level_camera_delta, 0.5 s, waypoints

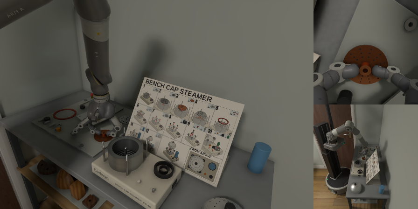R -204 526 702, 0 100 0, -99 0 10, 23, tips 0 -25 157, 30 125 157, 0 22 159, -30 125 157. Base. Camera 1342, 3 45 89, 100 -7 0

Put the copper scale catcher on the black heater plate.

R500503500500500500477t500514493i500494505m500477488r500495504 B500500500
